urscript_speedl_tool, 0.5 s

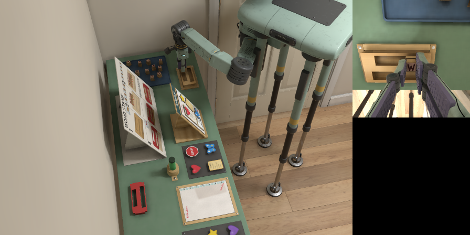R -40 1460 1478, 0 100 0, -18 0 98, 15. Base. Camera 2316, -4 79 62, 100 5 0

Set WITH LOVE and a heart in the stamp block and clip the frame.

speedl(in_tool([0.000, 0.003, 0.020, 0.00, 0.00, 0.00]), a=5)
rq_move(234)
set_base([0.000, 0.000, 0.000])
